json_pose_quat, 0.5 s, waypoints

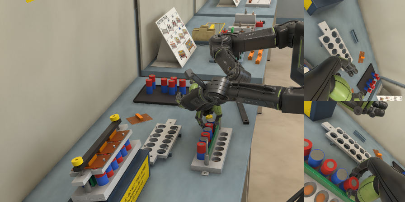R 483 -8 74, 1 0 -100, 92 -38 1, 24, tips 15 27 124, 24 65 126, 7 65 125, -10 43 56, -22 42 51. L 577 21 245, -11 -99 0, -61 7 79, 46, tips 15 -16 124, 24 -77 125, 7 -77 125, -10 -41 66, -21 -39 60. Base. Camera 922 1377 822, -15 -90 -40, -98 18 -4
{"right": {"position": [0.483, -0.008, 0.074], "rotation": [0.003, 0.832, 0.555, 0.003], "gripper": 0.024, "thumb": [0.015, 0.027, 0.124], "index": [0.024, 0.065, 0.126], "middle": [0.007, 0.065, 0.125], "ring": [-0.010, 0.043, 0.056], "little": [-0.022, 0.042, 0.051]}, "left": {"position": [0.577, 0.021, 0.245], "rotation": [0.680, 0.656, -0.268, 0.190], "gripper": 0.046, "thumb": [0.015, -0.016, 0.124], "index": [0.024, -0.077, 0.125], "middle": [0.007, -0.077, 0.125], "ring": [-0.010, -0.041, 0.066], "little": [-0.021, -0.039, 0.060]}, "base": [0.000, 0.000, 0.000]}

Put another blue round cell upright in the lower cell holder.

{"right": {"position": [0.483, -0.009, 0.074], "gripper": 0.033, "thumb": [0.015, 0.020, 0.124], "index": [0.024, 0.072, 0.126], "middle": [0.007, 0.072, 0.125], "ring": [-0.011, 0.043, 0.057], "little": [-0.021, 0.041, 0.051]}, "left": {"thumb": [0.015, -0.017, 0.124], "little": [-0.022, -0.039, 0.059]}}
